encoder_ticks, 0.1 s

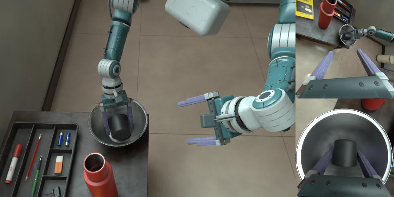R joints -28 1 13 83 32 -36 132, 190 -233 35, 42 12 -90, 27 -96 0, 72. L joints 50 -4 -30 57 61 -105 152, 335 -41 321, -36 -51 -78, -80 -26 54, 80. Torso joints 407. Camera 680 -139 876, -60 0 -80, -2 100 2
1732,2064,2195,2993,2408,1640,3552,72,2622,2006,1705,2693,2742,856,3780,80,407

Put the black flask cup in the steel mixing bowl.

1738,2065,2192,2975,2413,1652,3545,60,2622,2006,1705,2693,2742,856,3780,80,407
